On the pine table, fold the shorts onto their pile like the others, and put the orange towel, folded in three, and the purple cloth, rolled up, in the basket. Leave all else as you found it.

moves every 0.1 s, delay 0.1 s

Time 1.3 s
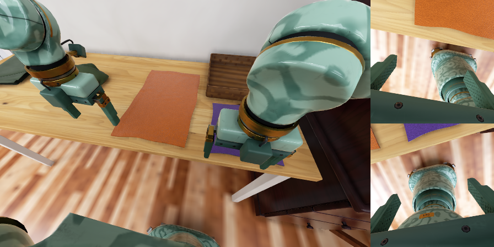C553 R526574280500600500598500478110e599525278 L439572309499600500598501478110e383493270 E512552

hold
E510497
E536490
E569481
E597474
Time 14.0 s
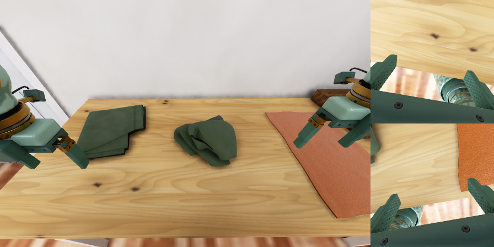C544 R588571303500600500600500502110e628513243 L424575293499600500600501499110e376496242 E500543

hold
hold
hold
hold
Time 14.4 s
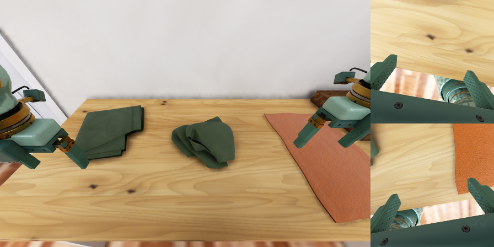C544 R588571303500600500600500502110e630513244 L424575293499600500600501499110e378496243 E500543

hold
hold
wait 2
R499500500
R496499501501500502500
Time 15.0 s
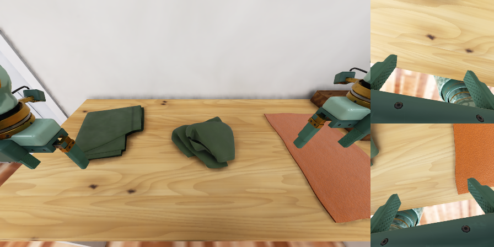C544 R588571303500600500600500502110e630513244 L424575293499600500600501499110e378496243 E500543

R491498501501501504500
R487498502501502505500e499498501
R483497503502502507500e498496501
R479495504502502509500e499497501
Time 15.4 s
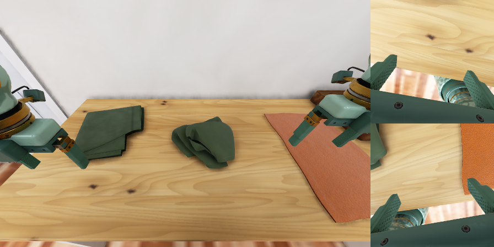C544 R584570304494600502600506500110e629513244 L424575293499600500600501499110e377496243 E500543

R474494505503503511500e499498502
R470493506503505513500e498498503
R466490506502506516500e498498502
R461487506502507518500e498498503
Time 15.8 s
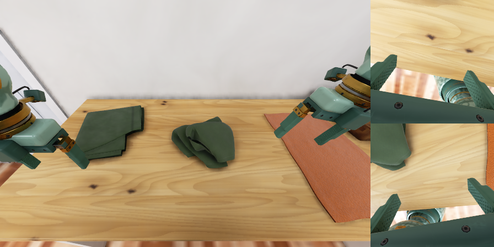C544 R572568307478597506597522495110e628511246 L424575293499600500600501499110e378496243 E500543

R458483506501508520500e498498504
R455479507500510523500e498497503
R453474508499512525500e497497504
R451469509498514526500e497498505
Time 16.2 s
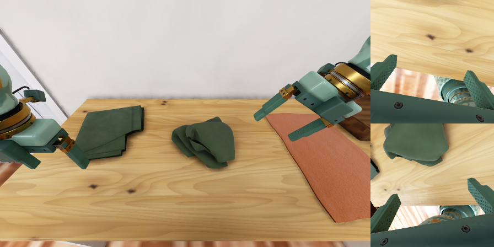C544 R554561311452587512585550483110e627510247 L424575293499600500600501499110e378496243 E500543

R451463510496516528500e497499506
R453458512493517531500e497498506
R457454514491519533500e496498506
R461451517488521534500e496497506
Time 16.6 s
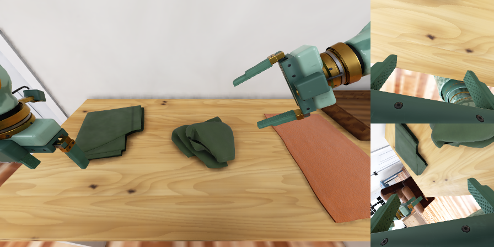C544 R534545316425562522552576462110e625508250 L424575293499600500600501499110e378496243 E500543

R467449520485522534500e496498507
R475449524483524535500e495497507
R483451527480525536500e495497507
R491455530478526536500
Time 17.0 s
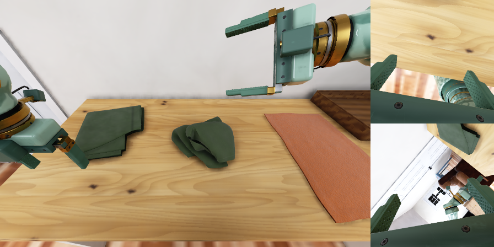C544 R521524325413528540496577437110e623506253 L424575293499600500600501499110e378496243 E500543

R500462534475527536500
R508472535474528535500
R515482535472530534500e494498509
R521494532471530533500
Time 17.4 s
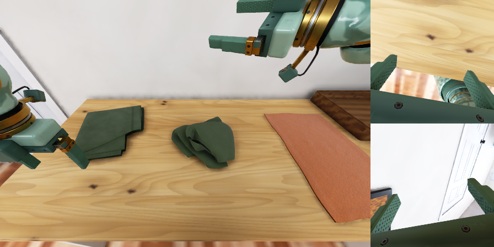C544 R522510339426505568438535430110e620504257 L424575293499600500600501499110e378496243 E500543

R527506529470531531500e493499510
R530517523470532528500e493498510
R532526515470533525500e492497510
R532534505471533521500e491497510
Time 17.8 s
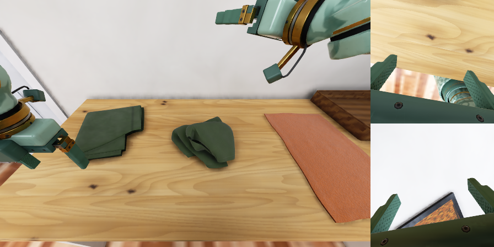C544 R533514350460513591410476464110e617504261 L424575293499600500600501499110e378496243 E500543

R531539498471533520500e490497511
R529542492470534520500e489498513
R526541487471535521500e488498514
R515535489475534525500e485499517
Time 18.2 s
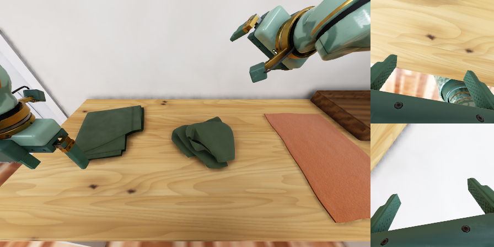C544 R546530349495545589420445523110e614503265 L424575293499600500600501499110e378496243 E500543

R504527497481533531500e485501518
R497523501484534533500e483503520
R494522501486534532500e483504519
R491521499486535530500e483505519
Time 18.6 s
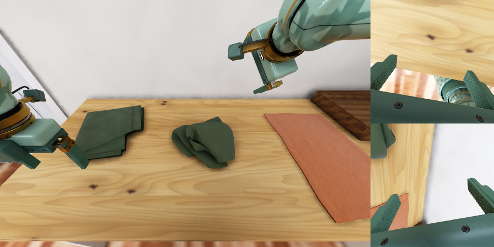C544 R547542347509568572472432568110e608504272 L424575293499600500600501499110e378496243 E500543

R489520496487534527500e484505517
R488518495487534524500e485506516
R488517493488533522500e485508516
R487516492488532520500e486509515
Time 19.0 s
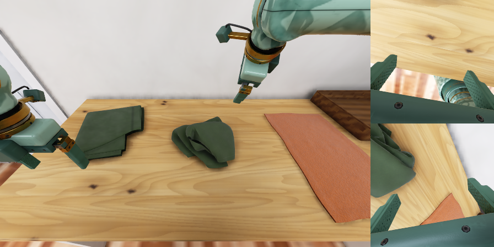C544 R543550346511584553534446577110e601506280 L424575293499600500600501499110e378496243 E500543

R486515491488531518500e486509514
R486514491488530516500e487508512
R486513491489529513500e486508512
R486511491489527511500e486507511
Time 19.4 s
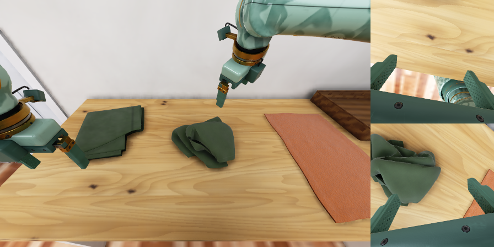C544 R537557342509594534576472558110e595509286 L424575293499600500600501499110e378496243 E500543

R487509490490525509500e488508510
R488508490490523508500e490509509
R488507491491521507500e490507508
R489506492491519506500e491507507
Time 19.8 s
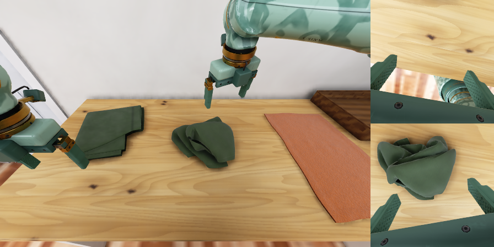C544 R531561339505598517595490530110e590513290 L424575293499600500600501499110e378496243 E500543

R490505492492517504500e492506506
R491505493493515503500e493506505
R492503494494512503500e494504504
R494502495495510502500e496504503
